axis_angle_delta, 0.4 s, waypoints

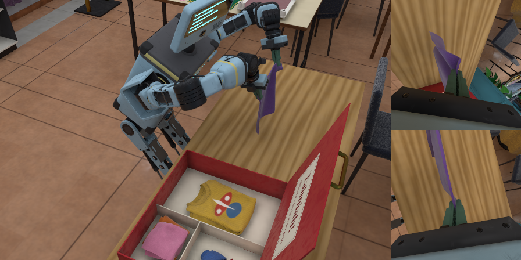R 480 -21 1089, 26 30 -92, 96 -7 25, 3. L 491 188 1138, 37 -32 -87, 89 -14 43, 3. Base. Camera 793 -1297 2056, -32 67 -67, 90 44 0

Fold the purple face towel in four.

right position: -0.4 -1.0 0.2; rotation: -0.97 -0.18 -0.19 9.8; gripper: 0.2
left position: -1.3 0.0 -2.6; rotation: -0.08 0.63 0.77 6.1; gripper: 0.2
base: 0.0 0.0 0.0
